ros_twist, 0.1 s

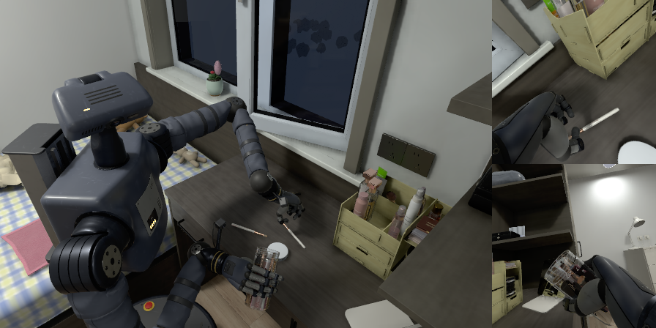R 444 -70 129, 94 -2 -35, 23 -73 64, 37, tips 15 21 125, 20 83 128, 4 63 125, -13 78 121, -28 82 109. L 510 221 48, 5 -9 -99, -85 -52 0, 10, tips 18 -29 106, 18 -64 108, 6 -44 74, -10 -40 66, -21 -39 59. Base. Camera 402 -620 880, -5 82 -57, 100 6 0

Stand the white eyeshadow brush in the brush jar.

right_twist: {linear: {x: 0.000, y: 0.000, z: 0.000}, angular: {x: 0.00, y: 0.00, z: 0.00}}
right_gripper: {position: 0.022}
right_thumb: {thumb_x: 0.000, thumb_y: 0.000, thumb_z: 0.000}
right_index: {index_x: 0.000, index_y: 0.000, index_z: 0.000}
right_middle: {middle_x: 0.000, middle_y: 0.000, middle_z: 0.000}
right_ring: {ring_x: 0.000, ring_y: 0.011, ring_z: 0.004}
right_little: {little_x: 0.000, little_y: 0.000, little_z: 0.000}
left_twist: {linear: {x: 0.000, y: 0.000, z: 0.000}, angular: {x: 0.00, y: 0.00, z: 0.00}}
left_gripper: {position: 0.010}
left_thumb: {thumb_x: 0.000, thumb_y: 0.000, thumb_z: 0.000}
left_index: {index_x: 0.000, index_y: 0.000, index_z: 0.000}
left_middle: {middle_x: 0.000, middle_y: 0.000, middle_z: 0.000}
left_ring: {ring_x: 0.000, ring_y: 0.000, ring_z: 0.000}
left_little: {little_x: 0.000, little_y: 0.000, little_z: 0.000}
cmd_vel: {linear: {x: 0.000, y: 0.000}, angular: {z: 0.00}}
